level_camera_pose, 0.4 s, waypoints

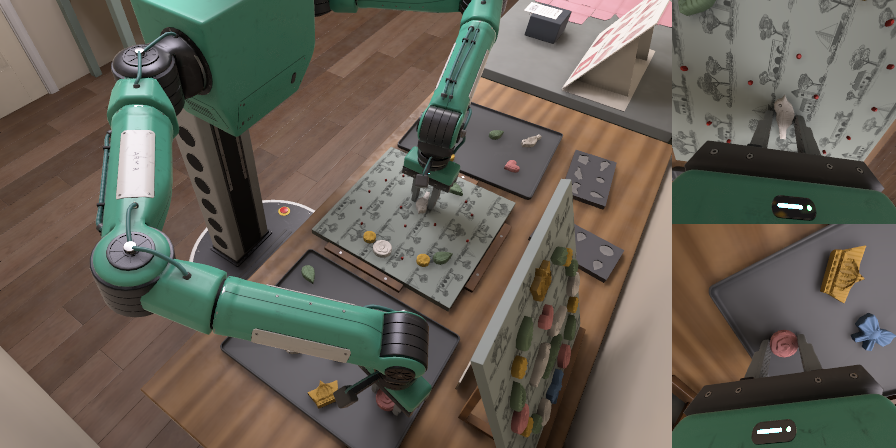R 87 792 266, 0 100 0, -67 0 74, 39. L 201 780 710, 0 100 0, -83 0 55, 33. Base. Camera 810, 0 77 63, 100 0 0
R522698316500600500433500574039 L550695428500600500417500555033 B500500500

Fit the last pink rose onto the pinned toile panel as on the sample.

R522695317500600500433499574000 L550693428500600500417500555033
